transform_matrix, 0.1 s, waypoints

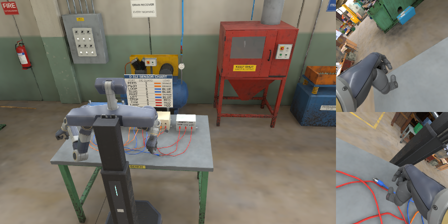R 207 -207 30, -1 -2 -100, -96 27 0, 9, tips 17 30 107, 18 64 108, 6 44 74, -10 40 66, -22 39 59. L 276 575 79, 3 0 -100, -1 -100 0, 9, tips 17 -30 106, 18 -64 108, 7 -44 74, -10 -41 65, -21 -39 60. Base. Camera -1180 -468 1232, 86 8 -51, 8 -100 -3
right matrix: -0.267 -0.964 -0.007 0.207 -0.963 0.267 -0.024 -0.207 0.025 0.000 -1.000 0.030; gripper: 0.009; thumb: 0.017 0.030 0.107; index: 0.018 0.064 0.108; middle: 0.006 0.044 0.074; ring: -0.010 0.040 0.066; little: -0.022 0.039 0.059
left matrix: 1.000 -0.011 0.026 0.276 -0.011 -1.000 -0.001 0.575 0.026 0.001 -1.000 0.079; gripper: 0.009; thumb: 0.017 -0.030 0.106; index: 0.018 -0.064 0.108; middle: 0.007 -0.044 0.074; ring: -0.010 -0.041 0.065; little: -0.021 -0.039 0.060
base: 0.000 0.000 0.000

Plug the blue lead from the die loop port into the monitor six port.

right matrix: -0.257 -0.966 -0.008 0.203 -0.966 0.257 -0.025 -0.220 0.026 0.001 -1.000 0.023; thumb: 0.018 0.030 0.106; index: 0.017 0.063 0.108; little: -0.021 0.039 0.059
left matrix: 1.000 -0.010 0.025 0.277 -0.010 -1.000 -0.003 0.575 0.025 0.002 -1.000 0.079; thumb: 0.016 -0.031 0.106; middle: 0.007 -0.043 0.073; ring: -0.010 -0.041 0.064
